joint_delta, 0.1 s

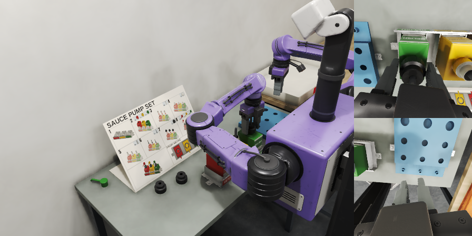R joints 137 85 61 124 -31 -129 70, 385 -350 220, 0 0 -100, 26 -97 0, 20. L joints 88 -6 94 85 -54 -115 -61, 381 -148 130, 0 0 -100, 18 98 0, 54. Torso joints 713. Base. Camera -245 817 925, 63 -56 -54, -69 -72 -7

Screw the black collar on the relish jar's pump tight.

R496502498503492506495500 L546501456498521563772500 T504 B500500500
